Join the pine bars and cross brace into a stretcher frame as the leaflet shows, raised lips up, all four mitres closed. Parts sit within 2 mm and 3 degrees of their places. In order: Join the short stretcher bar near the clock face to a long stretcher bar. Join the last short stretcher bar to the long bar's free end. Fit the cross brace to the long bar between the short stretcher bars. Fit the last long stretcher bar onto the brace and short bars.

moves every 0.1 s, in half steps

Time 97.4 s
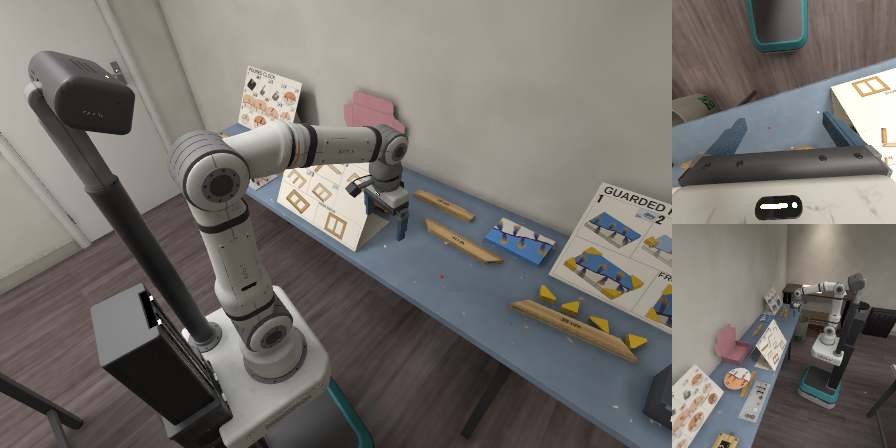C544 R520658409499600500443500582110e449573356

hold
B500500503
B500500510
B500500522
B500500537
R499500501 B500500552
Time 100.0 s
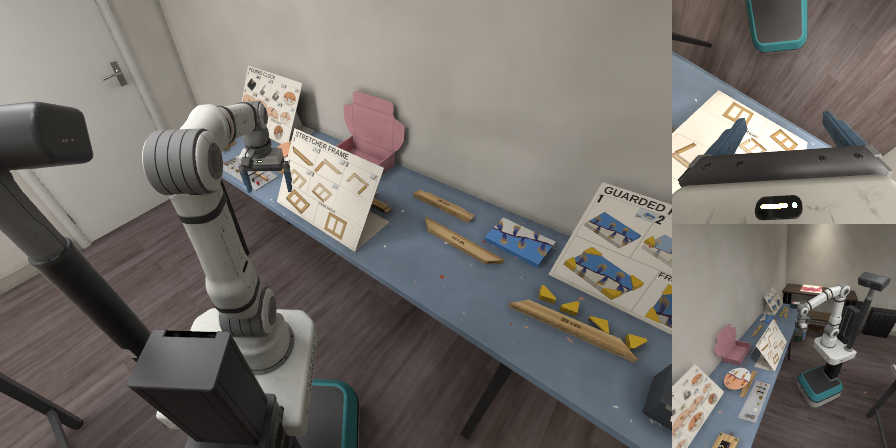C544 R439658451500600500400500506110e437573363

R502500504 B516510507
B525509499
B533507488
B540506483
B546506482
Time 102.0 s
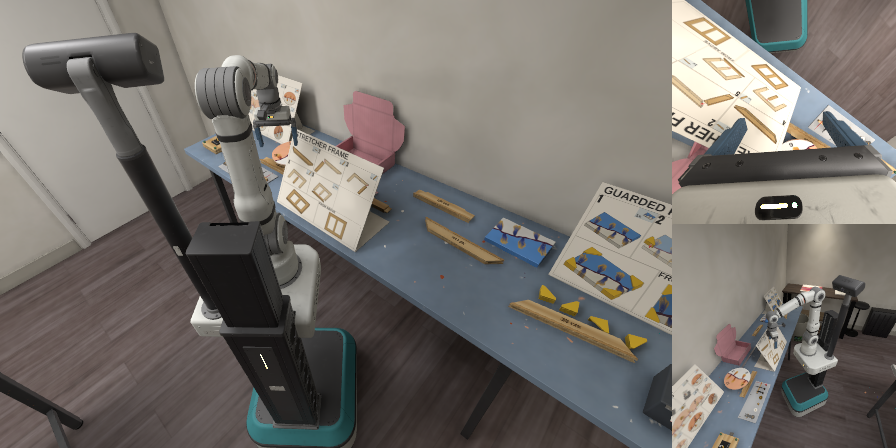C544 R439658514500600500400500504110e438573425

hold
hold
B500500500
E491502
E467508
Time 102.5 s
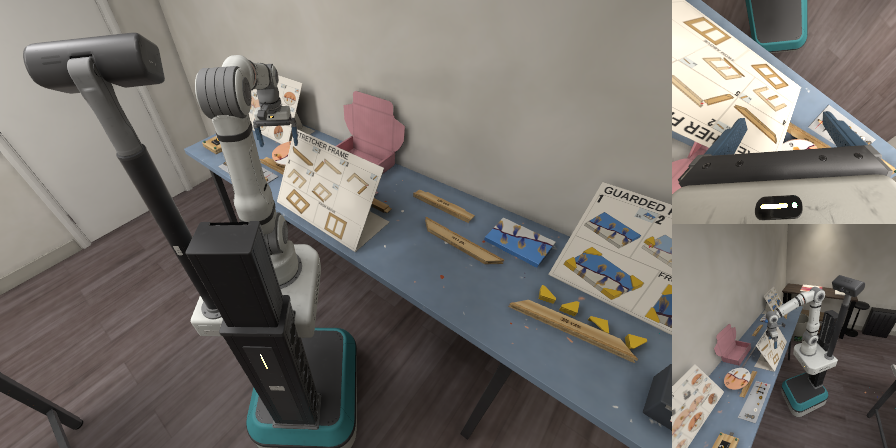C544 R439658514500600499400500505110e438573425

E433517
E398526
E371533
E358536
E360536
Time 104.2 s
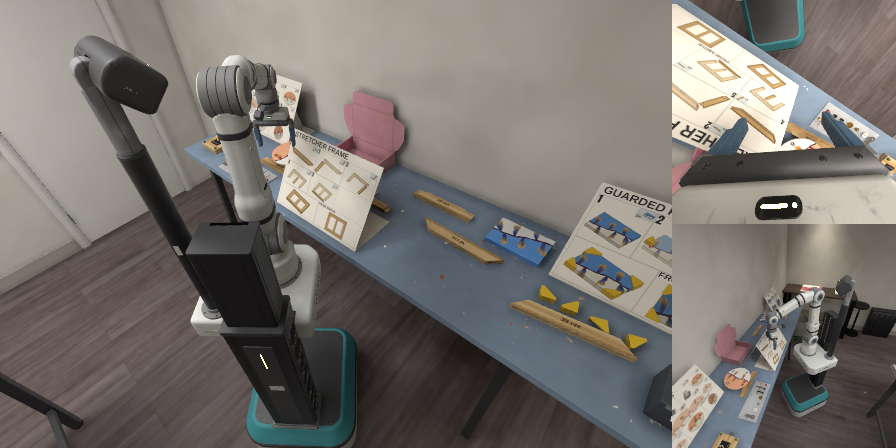C544 R436659516500600500401500513102e437573427

R439534548500548500460
R422544564500564500460
R412548575501576501463
R411552582501582501500
R417554587501584501500
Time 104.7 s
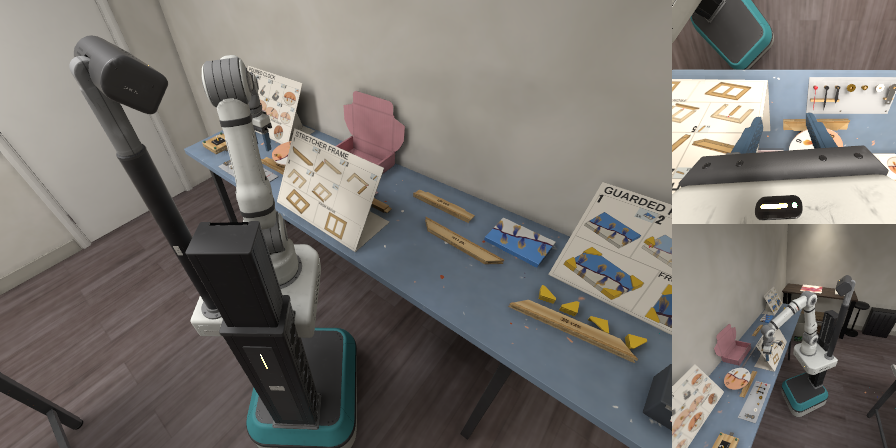C544 R416671533500600499425501566057e433576446

R426554592501584501500
R435554597501584501500
R447554602501584501500
R458554607501586501500
R470554615501586501500
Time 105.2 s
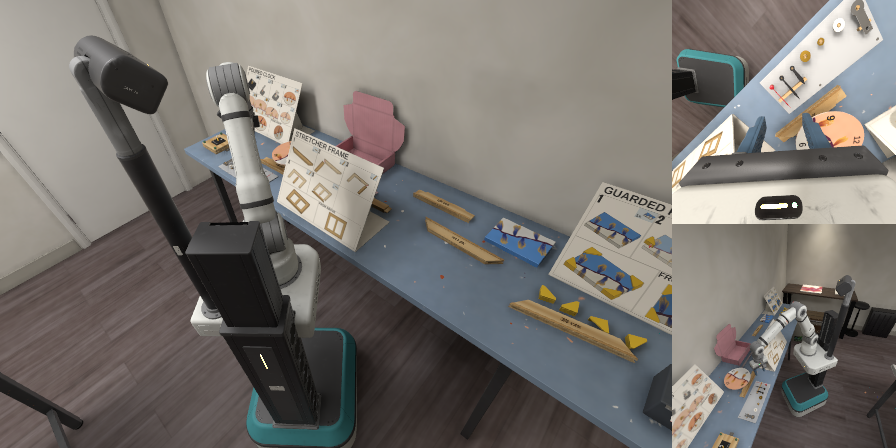C544 R402684558500600499489501599052e424587473

R479554617501584501500
R489554621503584500500
R497552621503582500500
R503546612503574500500
R504538595501562501500
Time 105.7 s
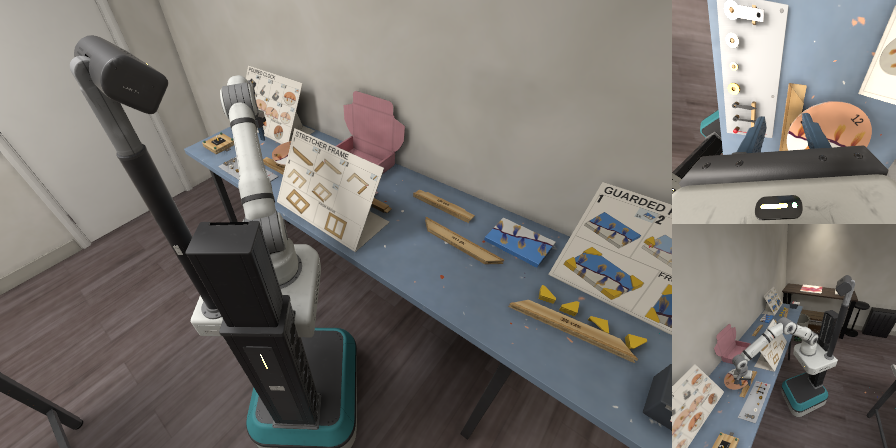C544 R400697587501600499554500584052e420609498

R504526568501544501500
R504516544503528500500
R503506521
R502502507501504501500
hold
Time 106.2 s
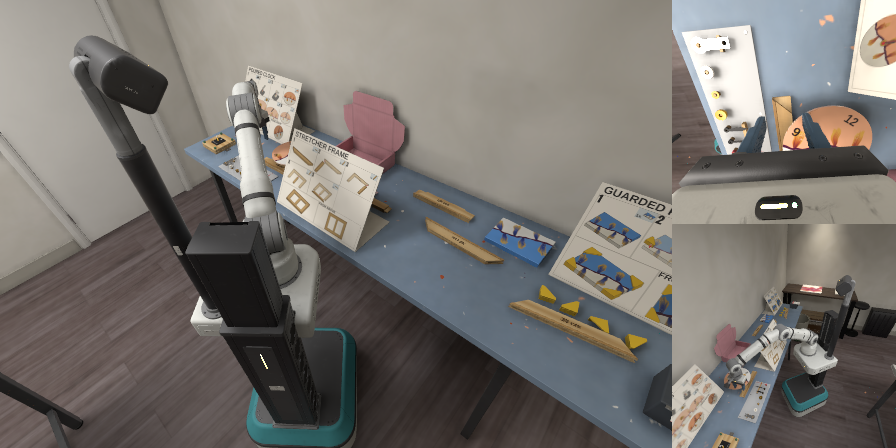C544 R400700594500600500568500574052e419620506

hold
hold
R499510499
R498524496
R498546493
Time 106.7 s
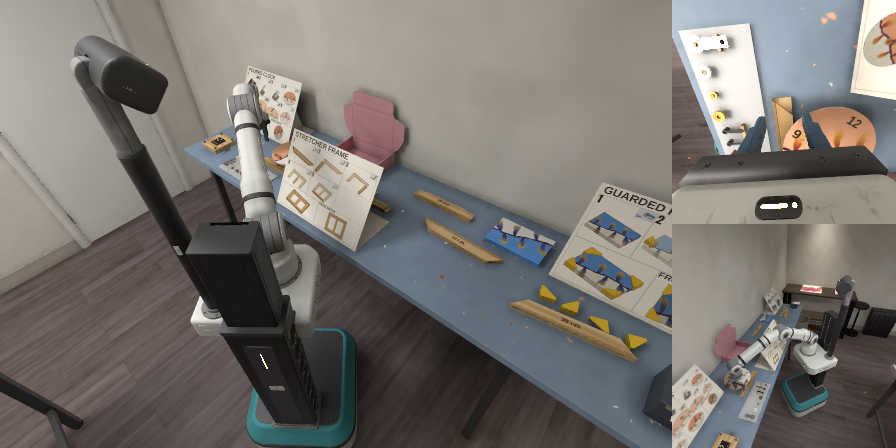C544 R400704594500600500568500574052e419621506

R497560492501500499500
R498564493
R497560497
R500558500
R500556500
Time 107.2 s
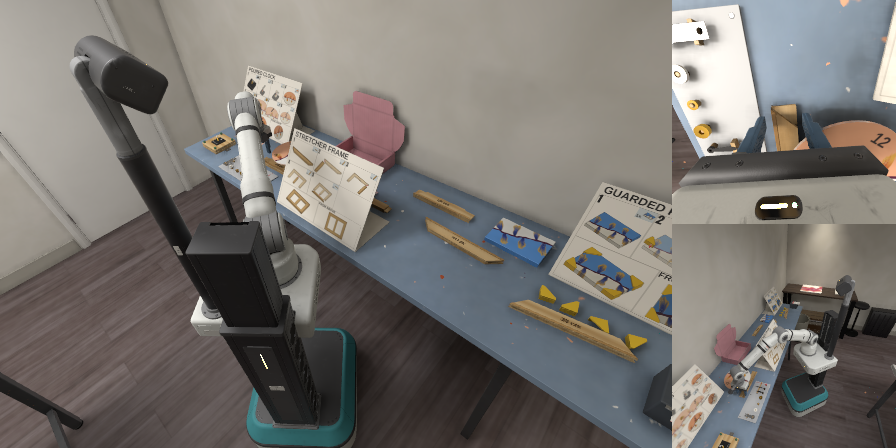C544 R400719593500600500568500574052e418625508

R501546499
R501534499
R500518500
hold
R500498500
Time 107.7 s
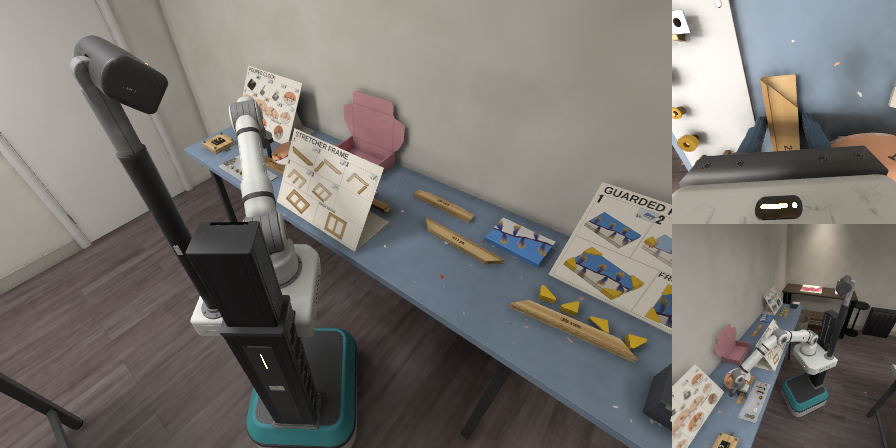C544 R400725593500600500568499574052e418628510

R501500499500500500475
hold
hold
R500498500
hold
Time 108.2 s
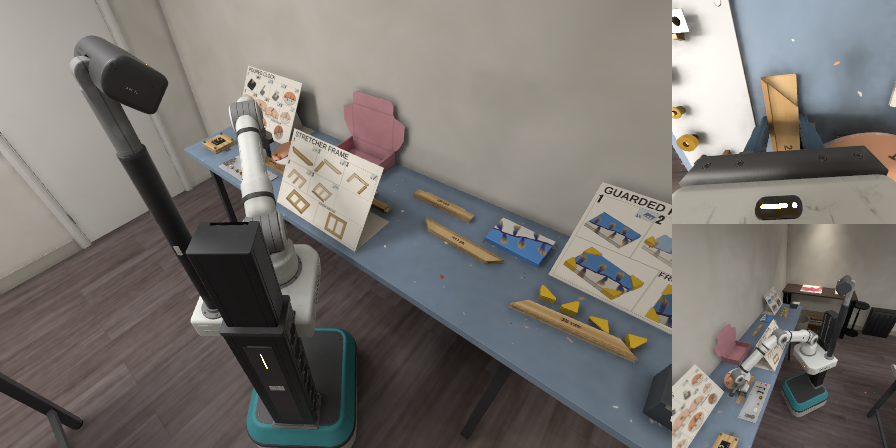C544 R400725593500600500568499574040e418628510

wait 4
R492498506
R482498514
R469500523
R459502531
R453500535
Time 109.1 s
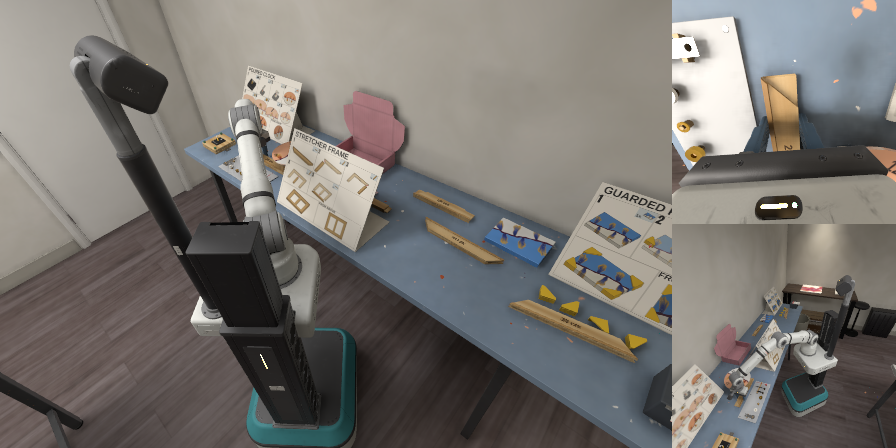C544 R395725597500600500568500574040e415634512

R454500537
R464498529
R474498520500500500510
R486498509500500500509
hold
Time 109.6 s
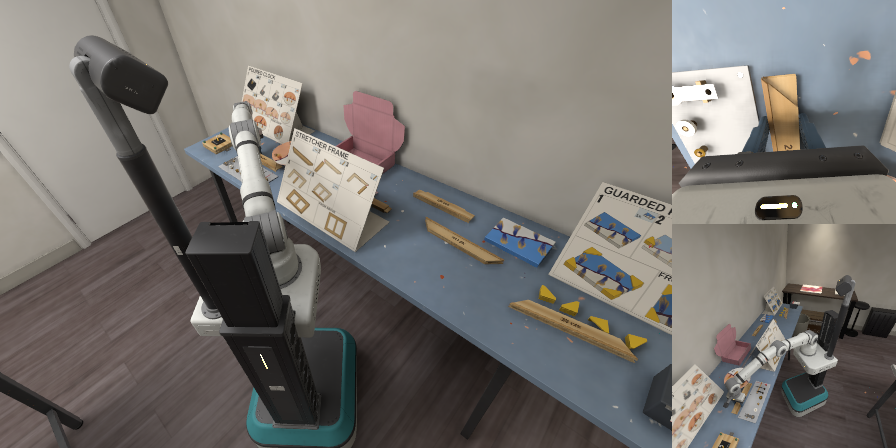C544 R386725604501600500568500574047e411647516

hold
R503500497
R508500494
R516498485
R530498473
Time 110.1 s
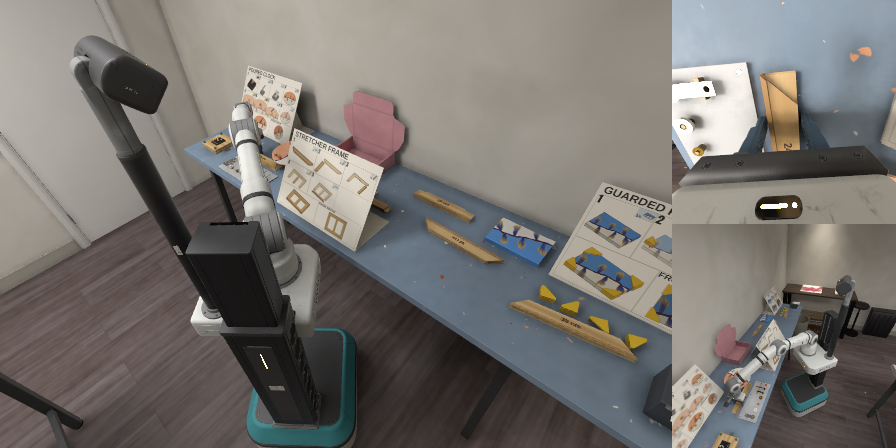C544 R388725602501600500568500574049e412644515

R542498462
R547500456
R547500456
R536498465
R526498477
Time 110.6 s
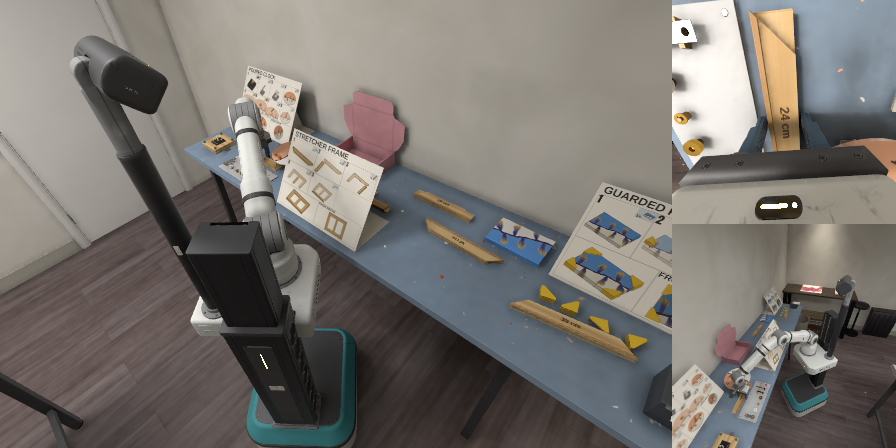C544 R398725593500600500568499574049e417628510

R511500488
R504500496
hold
R500498500500500500476
R500500500
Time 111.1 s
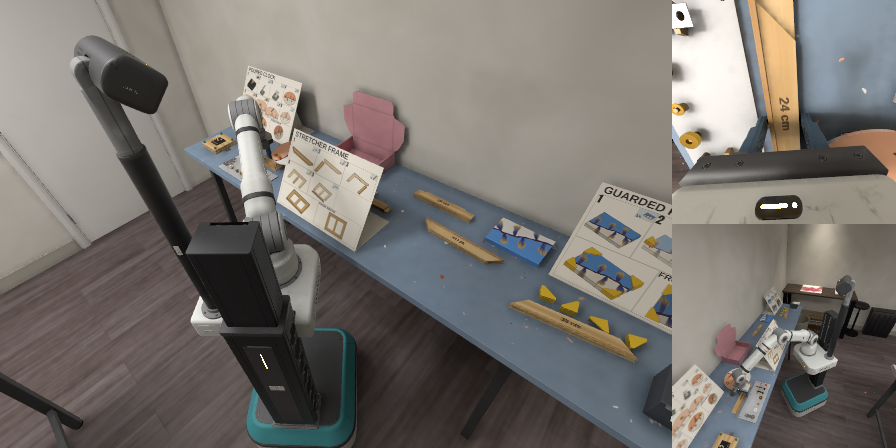C544 R400725591500600500568500574049e418626509

hold
hold
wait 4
R500500500500500500510
R500500500500500500509
hold
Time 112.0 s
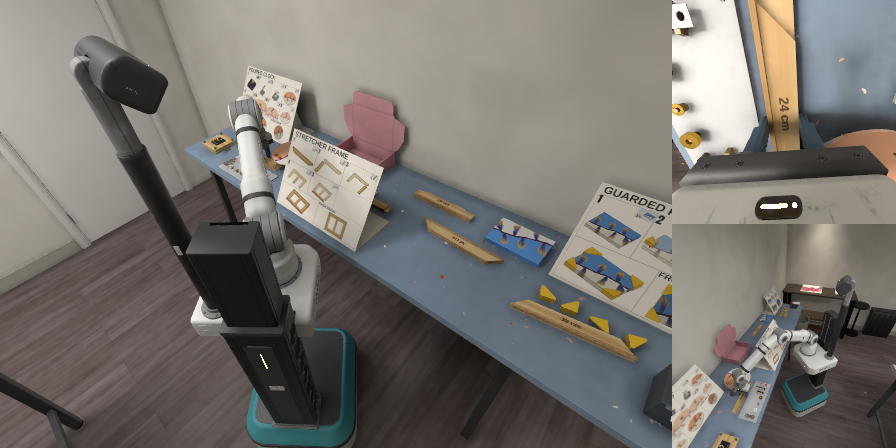C544 R400725591500600500568500574045e418626509

hold
R496498504
R488498511
R473498524
R458498538
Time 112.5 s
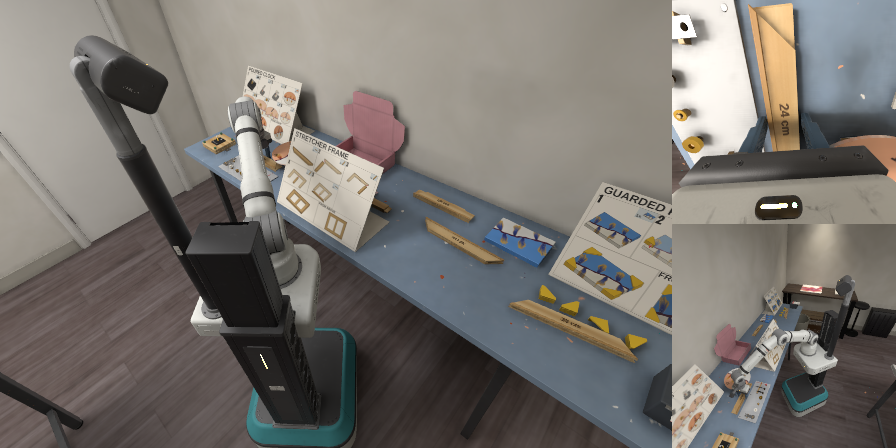C544 R397725594500600500568500574049e417629510

R454500540
R464500532
R480498520
R492498509
hold
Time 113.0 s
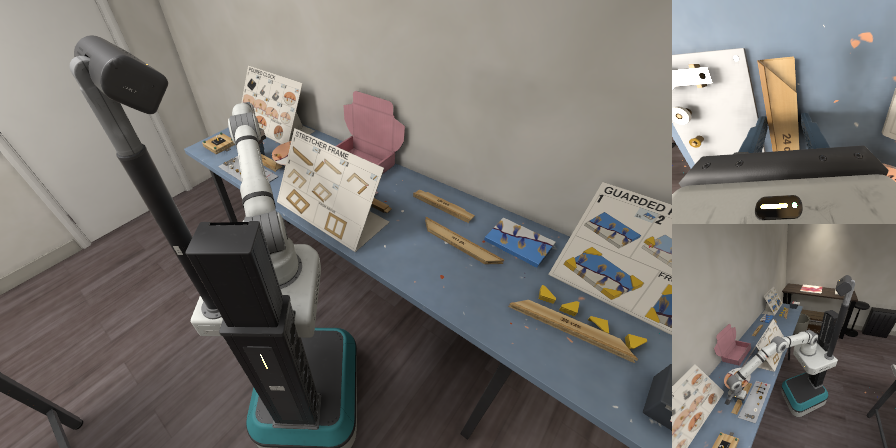C544 R390725601501600500568500574049e413640514

R499500499
R499500499500500500476
hold
hold
hold
hold
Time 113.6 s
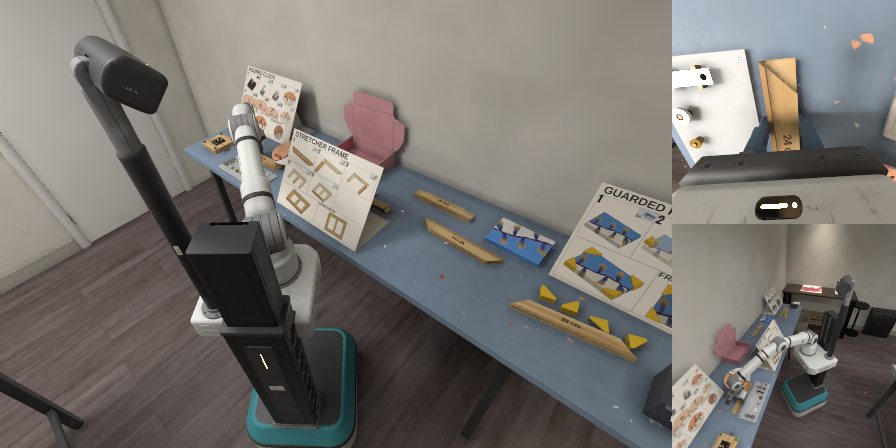C544 R390725600500600500568500574040e413640514

hold
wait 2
R494492500
R486484501
R466484499
R453492496
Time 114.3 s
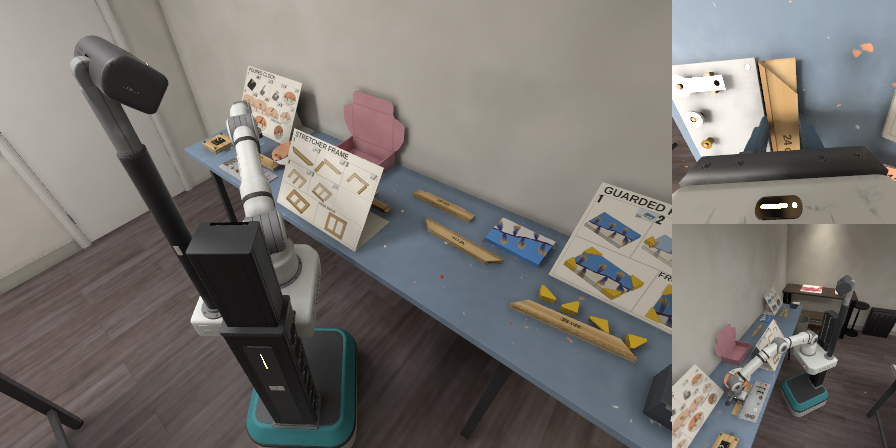C544 R385723600500600500568500574040e411641514

R451498494
R463496497
R480482496
R494466495
R501432493
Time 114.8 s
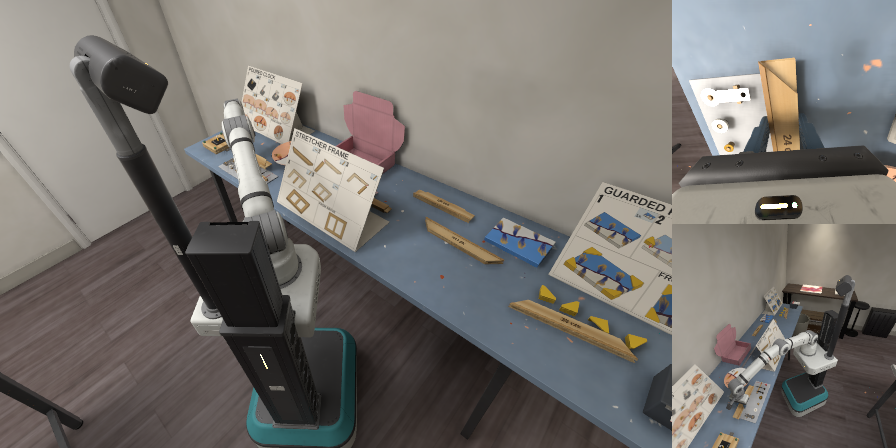C544 R379718599501600500568500574040e407642513

R505402488500502500500
R514378475500504500500
R526370459500506500500
R543376439500510500500
R558390423499514501500
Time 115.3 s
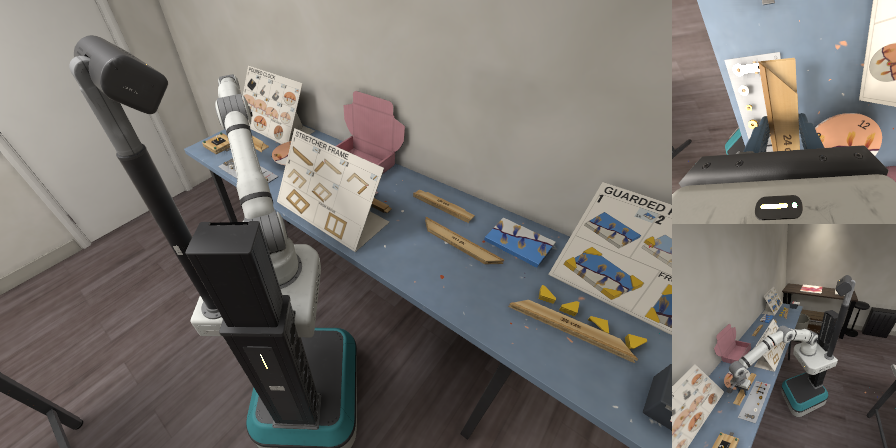C544 R385689590500600501572499570040e412620504

R567404412497518500500
R569408407499518499500
R569410407499518499500
R571410405499518499500
R574412405499518499500
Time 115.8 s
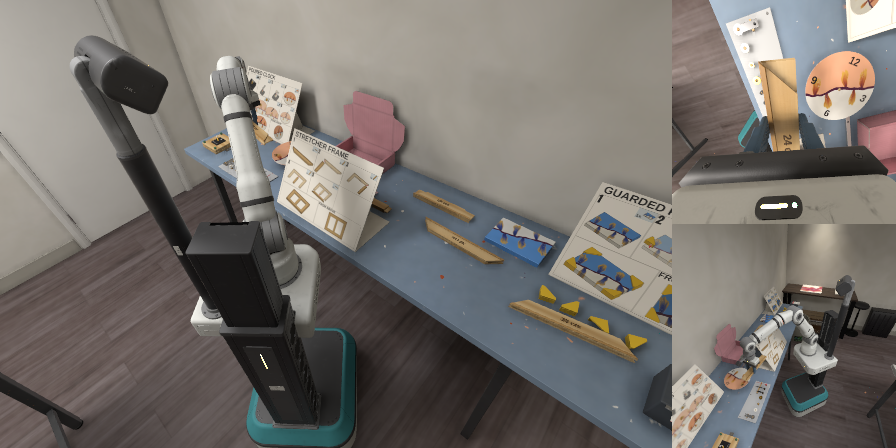C544 R402667567500600501582499558040e423592480

R576416405499520499500
R582422404497520500500
R588430404497522500500
R595442405499522499500
R600454405499524499500
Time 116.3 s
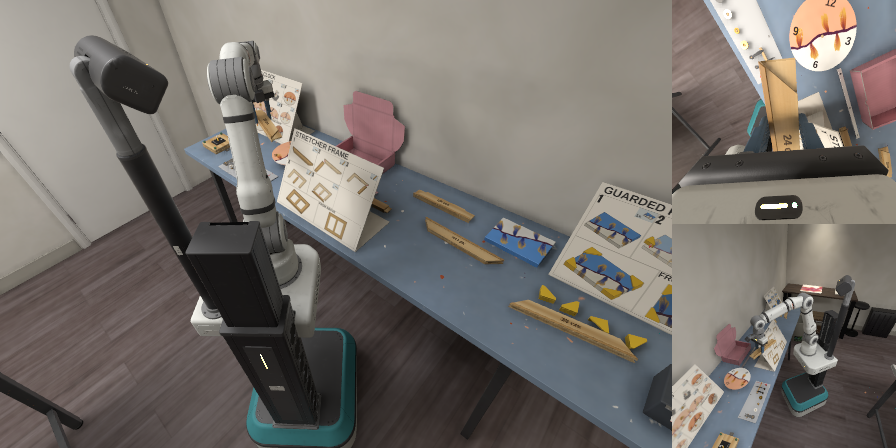C544 R424649544500600501591500542040e433578454

R606466404499526499500
R612476407499526499500
R615486409499526499500
R618494412499526499500
R619500413499526499500
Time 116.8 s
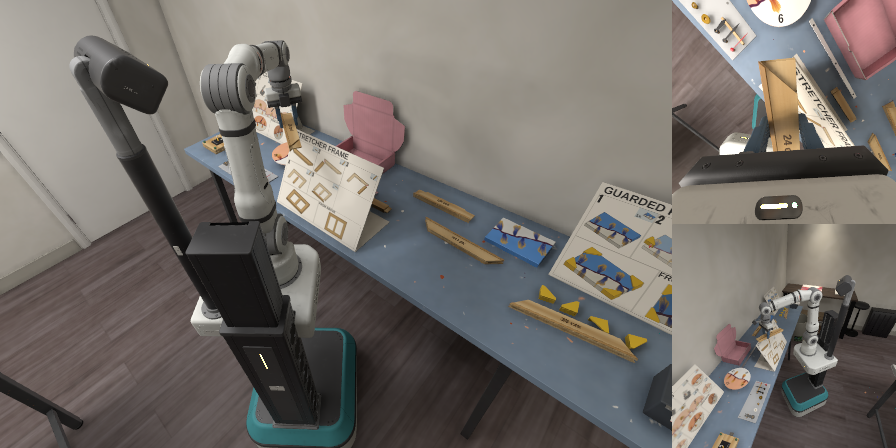C544 R452645521500600501598500521040e438573431

R619502413499526499500
R621502412499526499500
R621502412499528499500
R621502415499530499500
R621502415499532499500
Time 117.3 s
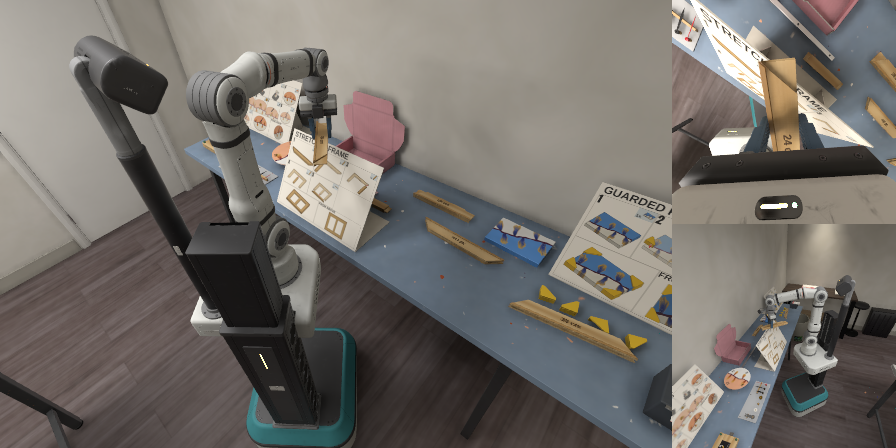C544 R481646499499600501600501497040e436573419

R621502415499534499500
R622502413499538499500
R624502415497540497500
R625502416497542497500
R625504416499544499500
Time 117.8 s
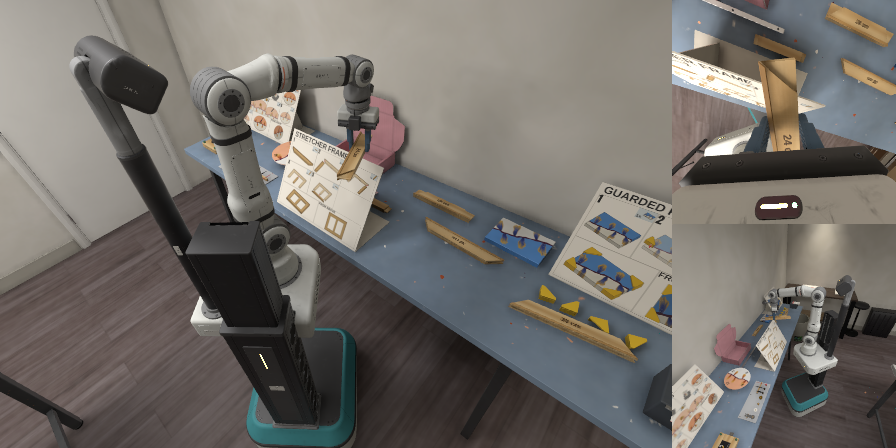C544 R510646478500600501594500465040e437573422

R625504416499546499500
R624510417499548499500
R621522420499546499500
R610554430499542499500
R594586442499536499500
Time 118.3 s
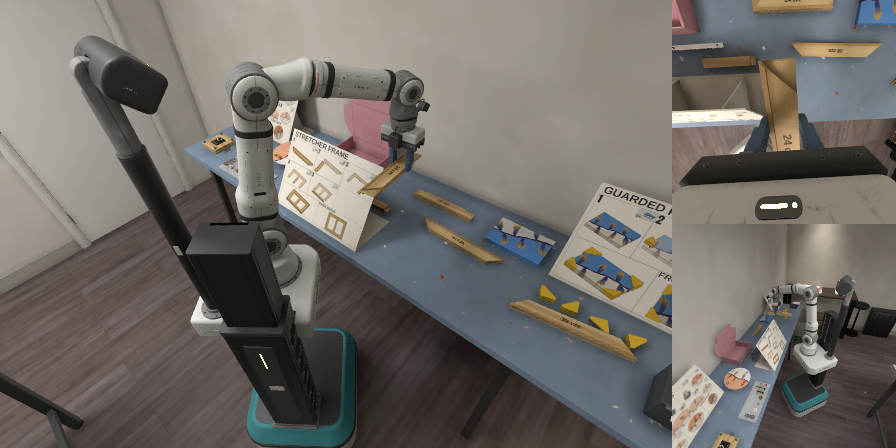C544 R539653459500600501574501433040e451574428

R564616463499524499500
R537634482499512499500
R517646496
R509648502499502499500
R506650505
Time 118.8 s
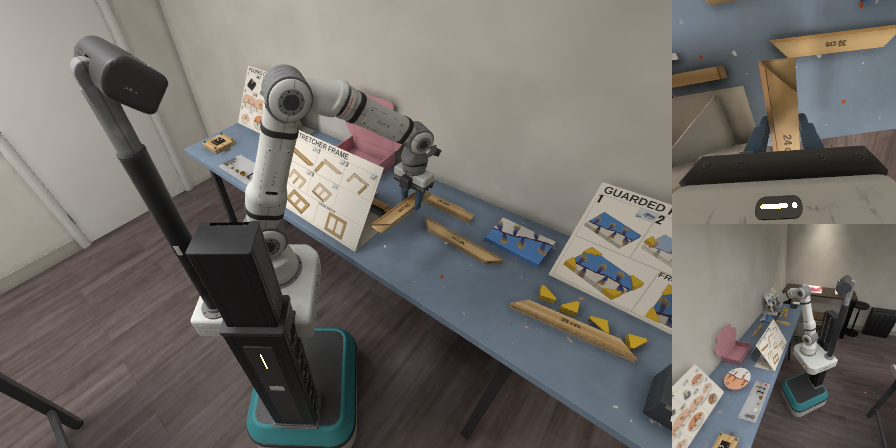C544 R545687456500600499568500426040e468578432

R503646505
R500636506
R502618504
R500586503
R501554501
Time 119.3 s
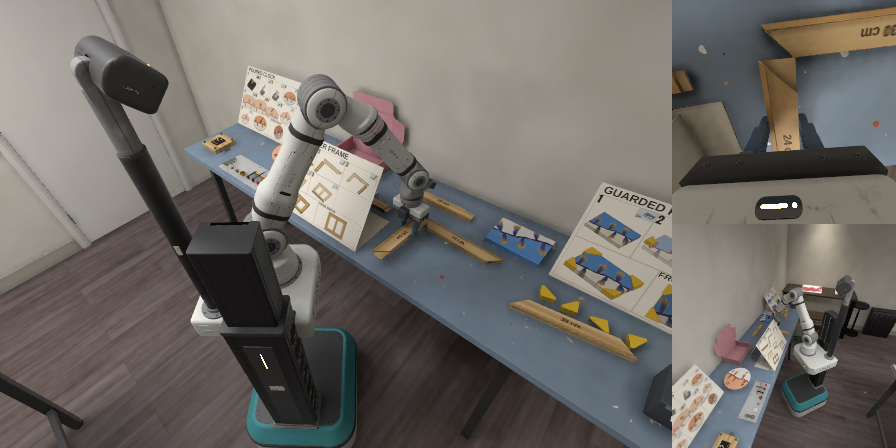C544 R546716457500600499568499426040e486587438

R500524500
hold
hold
hold
hold
R499512504
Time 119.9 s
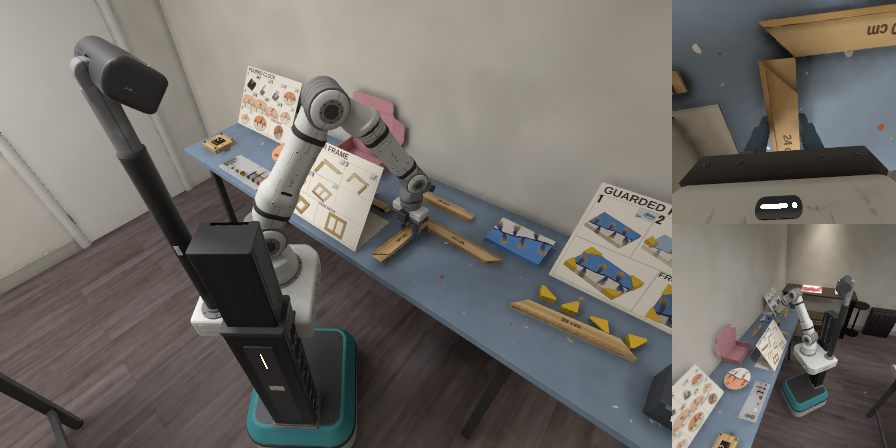C544 R546718457500600499568499426040e488588439

R496524507
R496534510500498500500
R498534509
R503528508
R509520508
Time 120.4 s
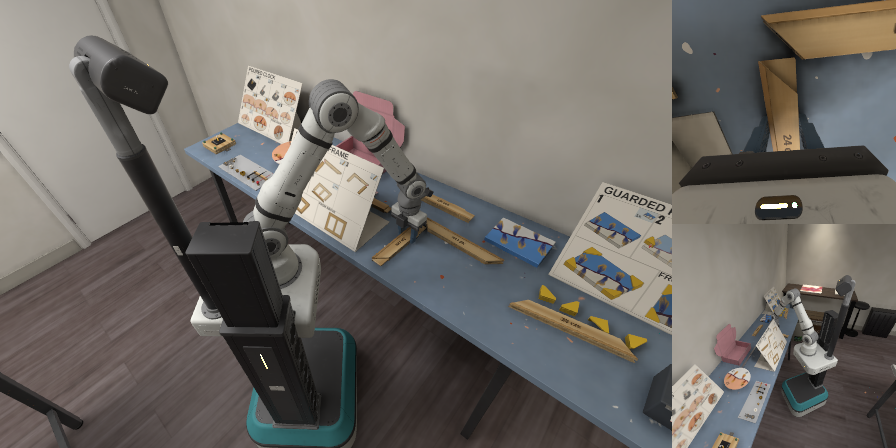C544 R545725459500600499568499427040e492591441

R515512510
R518512510
R516512509
hold
hold
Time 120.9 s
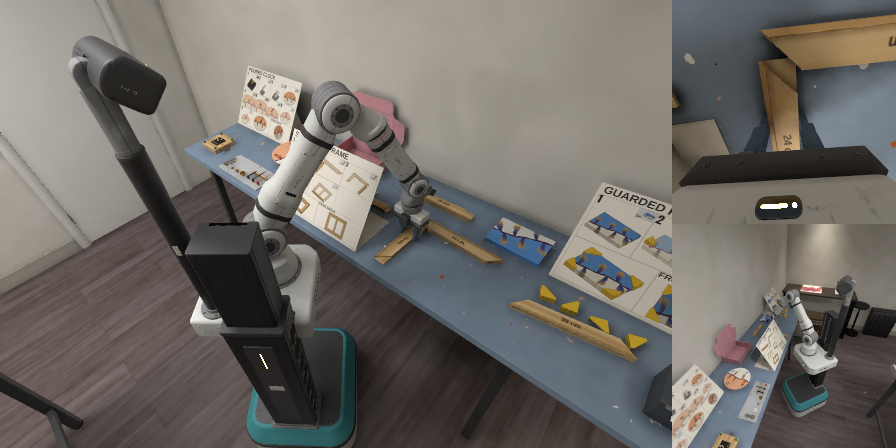C544 R548725461500600499568499427040e494592442

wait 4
R512510505
R520510510
R526508513
R525506514
R521504513
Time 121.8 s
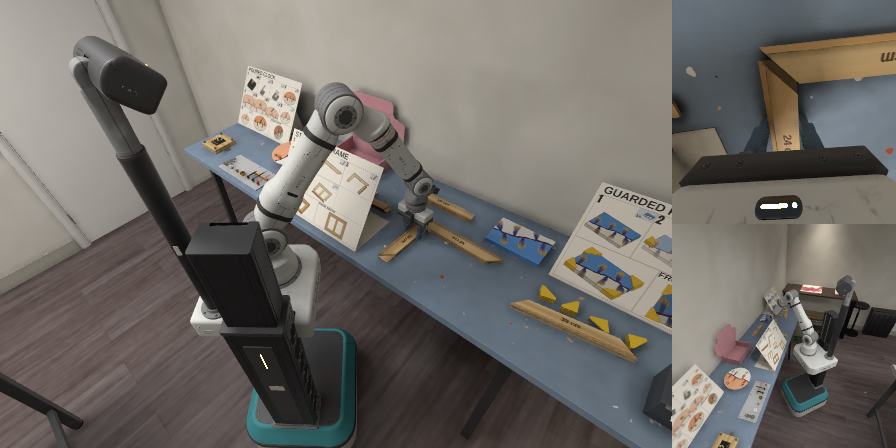C544 R551725463500600499568499427040e496594443

R515504510
R507502507
hold
hold
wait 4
R500504500500500500510
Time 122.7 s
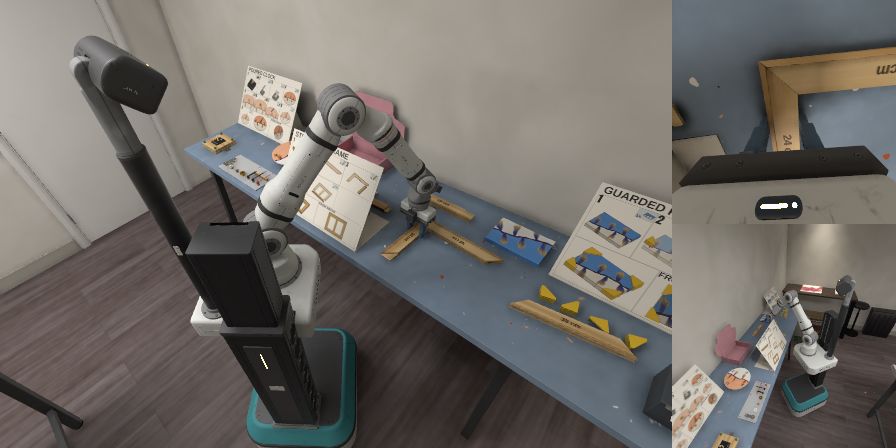C544 R553725464500600499568499427040e497595444

R500504500500500500508
hold
hold
R501498499
hold
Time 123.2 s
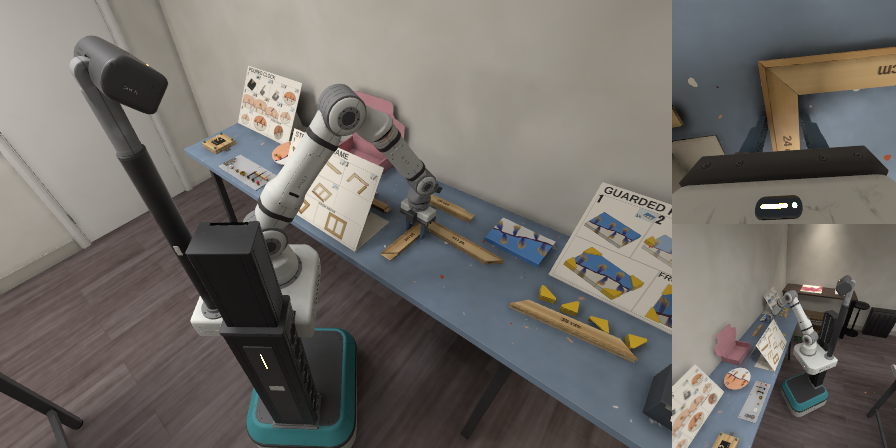C544 R554725464500600499568499427048e497595444

hold
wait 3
R500486500500500500506
R499468501
R501438501500496500500
R501422501500490500500
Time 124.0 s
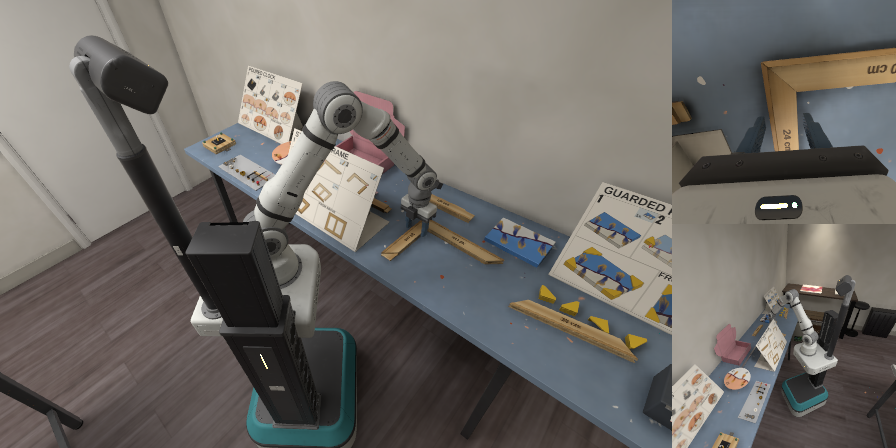C544 R554719464500600499569499428054e494592443

R507426504500474500500
R512446508500456500500
R519472514500436500500
R524490516500422500500
R525500517499412501500
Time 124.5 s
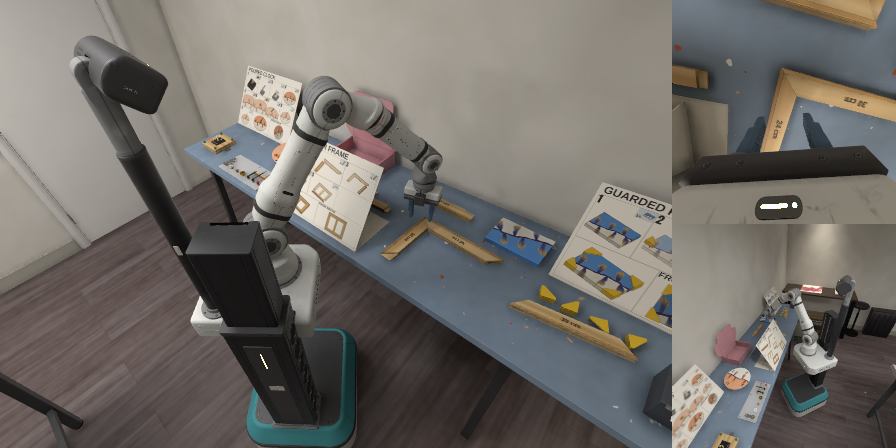C544 R557707466501600500593499462054e489589441

R528502517499410501500
R527500518500408500500
R525500517500408500500
R525500517500408500500
R525500517500408500500
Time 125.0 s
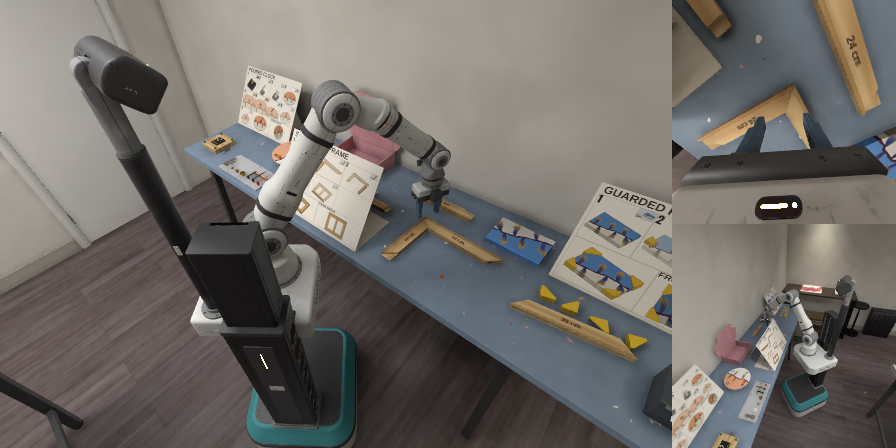C544 R564707471500600500592500539054e494593444

R528500517500408500500
R528498517500410500500
R526500515500410500500
R525500517500408500500
R525500517499408499500
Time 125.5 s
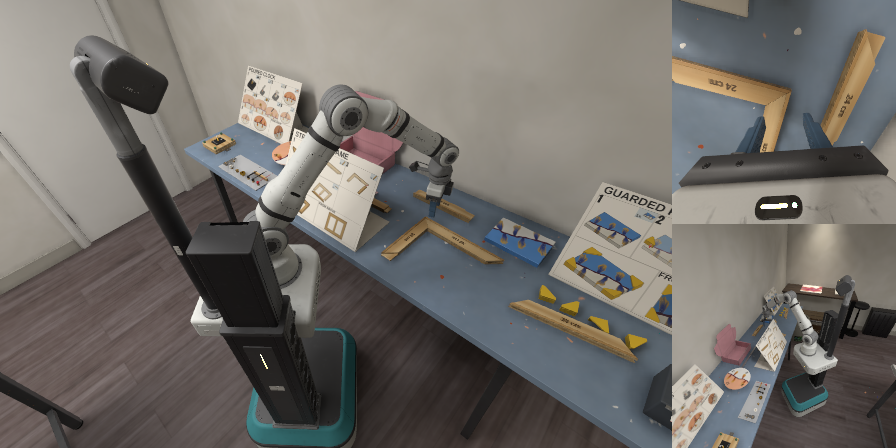C544 R570707475500600500537500593054e498597446

R527500518499408499500
R528500517500408500500
R526500515500408500500
R525500517500410500500
R525500517500410500500
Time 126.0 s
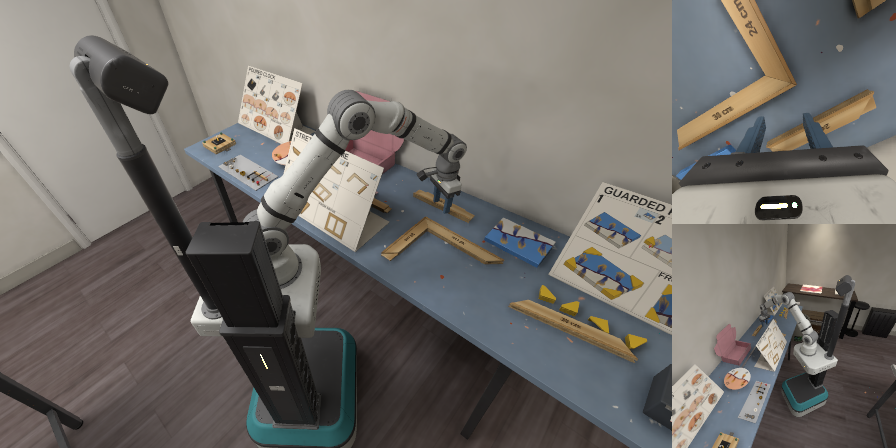C544 R577707479500600500460500592054e503601449

R527500518500408500500
R528500517501408499500
R525500517499408499500
R525498517499408499500
R527500518499408499500
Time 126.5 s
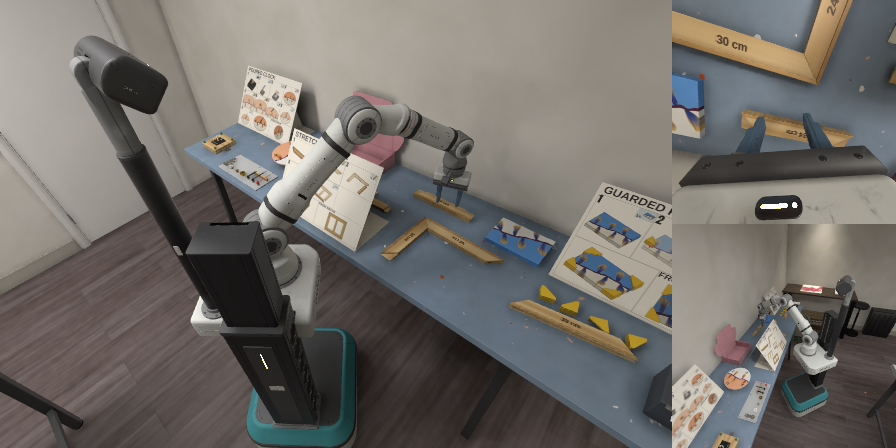C544 R583707483500600500406500535054e507606451

R528500517500410500500
R526500515500410500500
R526500515500410500500
R525500517501410499500
R524504516500416500500
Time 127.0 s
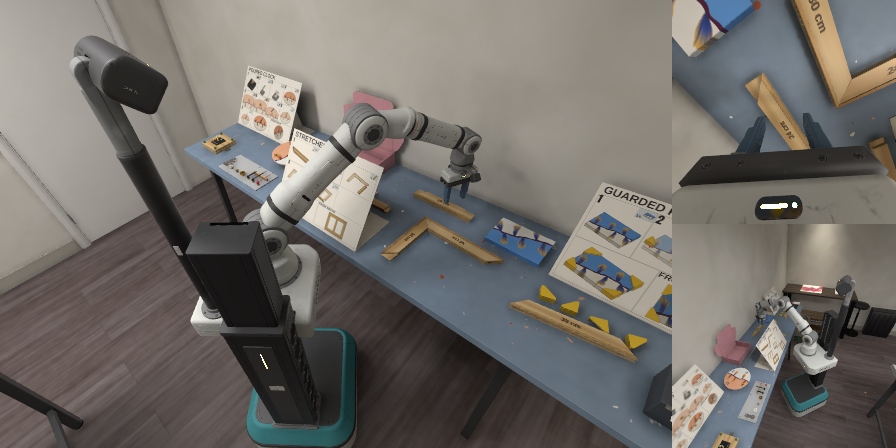C544 R590708488500600500409500459054e511613454

R519518512499432499500
R516534509499450499500
R509542505501470499500
R503536503
R500524500
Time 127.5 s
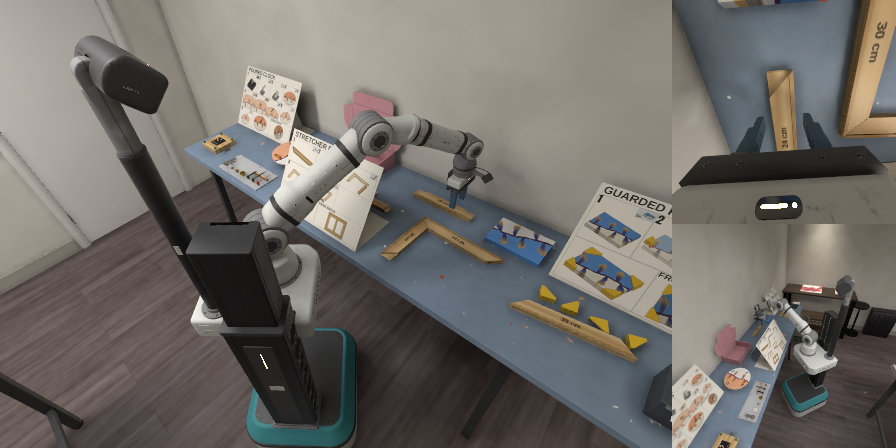C544 R593715490500600500431500428054e515618456

R500508500500500500500
hold
hold
hold
hold
R499508501
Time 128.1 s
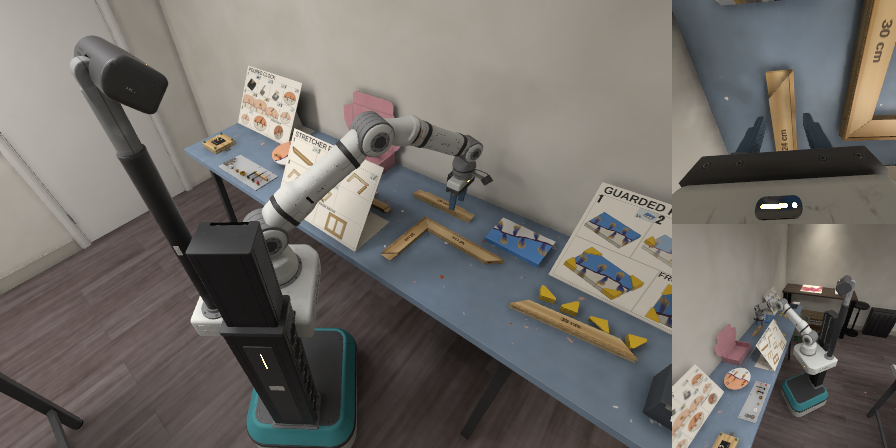C544 R593716490500600500431500428054e515619456

R497516503
R496530504
R496538507500502500500
R496536507
R498526506
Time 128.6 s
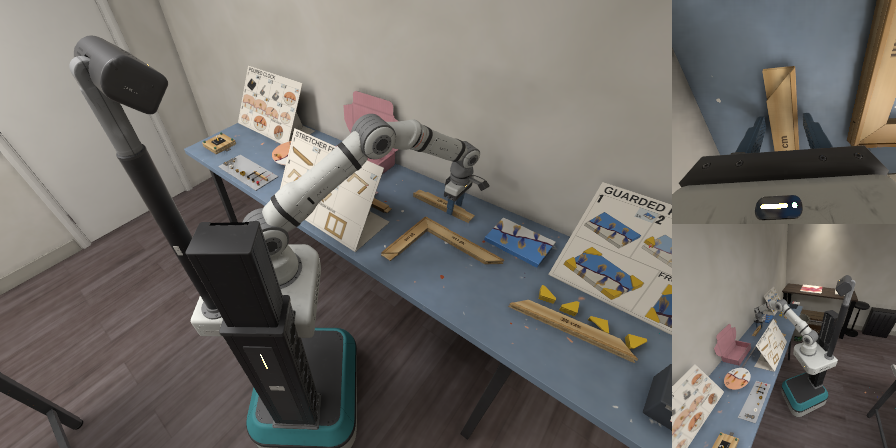C544 R593723491500600500430500428054e517622457

R497512503
hold
hold
R500500500500500500471
hold
hold
